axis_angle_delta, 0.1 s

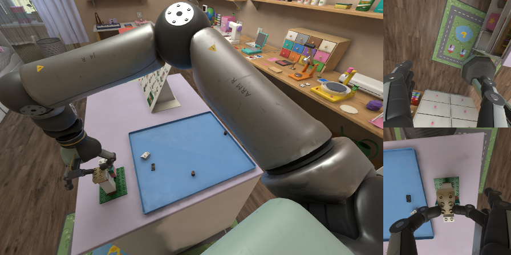R 508 73 146, 0 0 -100, 15 99 0, 18, tips 0 -19 128, 23 78 145, 0 16 130, -23 78 145. L 421 557 250, 0 0 -100, 0 -100 0, 126, tips 0 76 145, 23 -74 147, 0 -74 147, -23 -74 147. Base. Head -32 43. Camera 124 -40 594, 62 -38 -69, -52 -85 0

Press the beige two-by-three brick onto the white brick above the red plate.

right position: -0.1 0.0 0.5; rotation: -0.46 -0.88 0.11 0.1; gripper: 2.0; thumb: 0.0 -0.1 0.0; index: 0.0 0.0 0.0; middle: 0.0 0.2 0.0; ring: 0.0 0.1 0.0
left position: 0.0 0.0 0.0; rotation: 0.74 -0.67 -0.04 0.1
base: 0.0 0.0 0.0
